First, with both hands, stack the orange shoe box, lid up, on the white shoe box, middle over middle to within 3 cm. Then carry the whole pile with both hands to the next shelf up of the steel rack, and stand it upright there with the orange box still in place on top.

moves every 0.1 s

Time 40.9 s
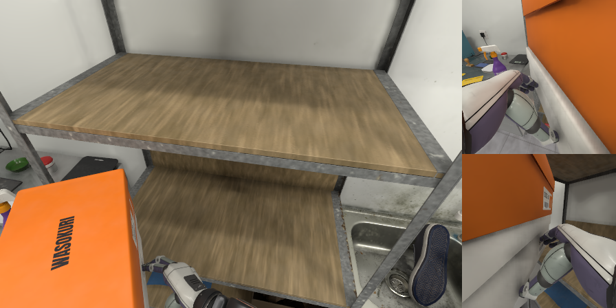C538 R456640308425566501468462587093t515488621i521602619m504605623r487606620l472601598e572611248 L408637288553581526538505408093t515511622i521398619m504395623r488394619l472398598e384564180

R474463474499495502500i506490503 L497467477500499500500t510491502e518487466
R475461475499495502500t514509501i506489503 L497464480500500501500e524495467
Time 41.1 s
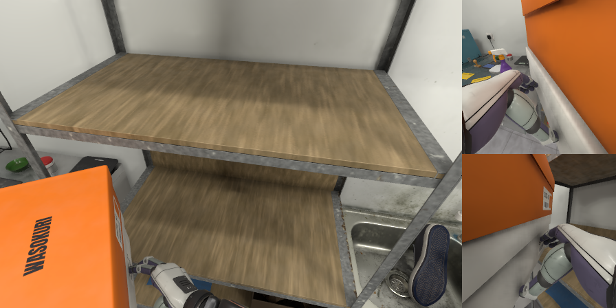C538 R453633303425566499466462586093t514488621i521602619m504605623r487606620l472601598e572611248 L405630283551581527540505409093t514511622i521397619m504395623r488394619l472398598e389561172

R476459476i505487503 L498462483e527502471
R477458478499497502500t514508501 L498461487500502500500e528508477
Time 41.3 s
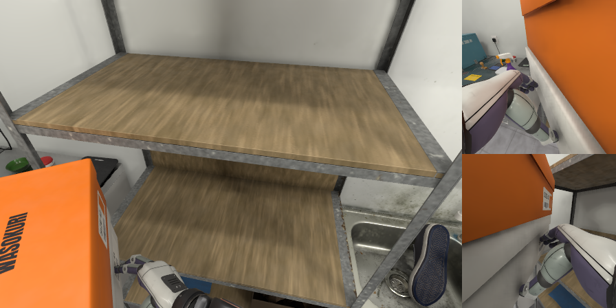C538 R450625300425566498465462586093t515489622i521601620m504605623r487606620l472601598e570611249 L402622278550582528541506409093t514511622i520398619m504395623r488394619l472398598e395561165

R478456479i506488503 L498459490i508514503e526513484
R480455481499499502500 L499458493500504500500e522519492
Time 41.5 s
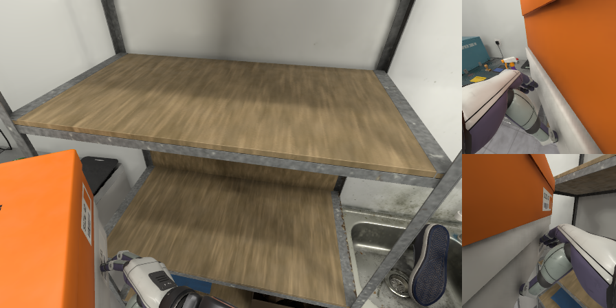C538 R447616297424565497464462585093t515490622i520600620m504605623r487606620l472601598e568611250 L399613275549583528542506409093t514511622i520398619m504395623r488394619l472398598e402563161

R481455483t514506501 L500458496e517523500
R482455485499500502500 L501458499500505499500t512491502e510526509
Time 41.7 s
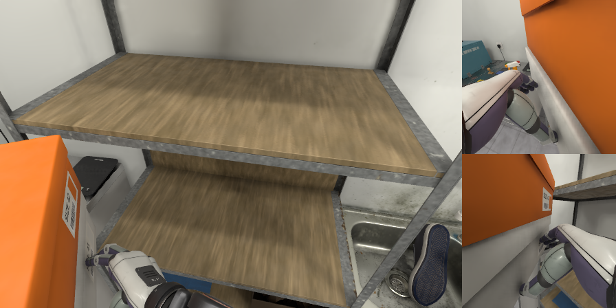C538 R445606295424565498465462586093t515490622i520599620m504605623r487606620l472601598e564612251 L396604274548583527541506409093t514511622i520398619m504395623r488394619l472398598e406568160

R483454486499500502500t514506501e472501509 L501457502500506499500e503527517
R484454487499501502500i507490502e469500511 L501457503500506499500i509514503e495527524
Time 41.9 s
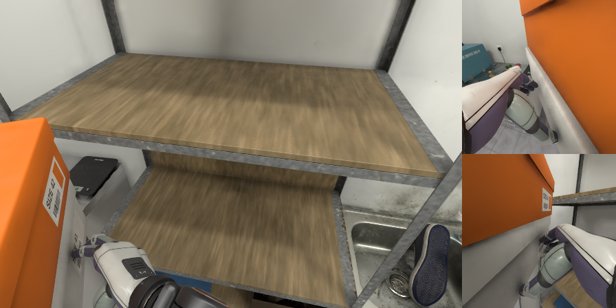C538 R443597293424565499467462587093t515490622i520599620m504605623r487606620l472601598e559612252 L394594273549583526539505408093t513511622i520398619m504395623r488394619l472398598e407573163

R485454487499501502500t514506501i508490502 L502457504500507499500e486518526
R486455490499501502500 L503457507500508500500t514491502e476501522
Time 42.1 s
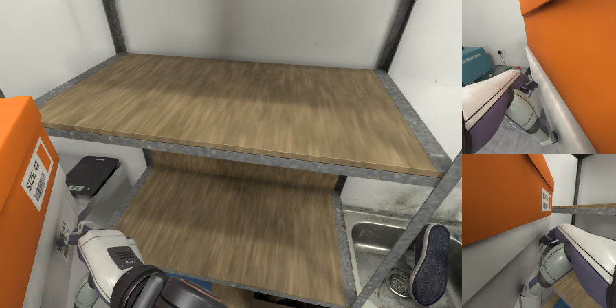C538 R441587293424564501470462588093t515489622i520599620m504605623r487606620l472601598e553612255 L392585274549583524537505407093t513511622i520398619m504395623r488394619l472398598e404578169

R487456493499502501500 L504457510500508500500
R488456494499503501500 L505457511500508499500
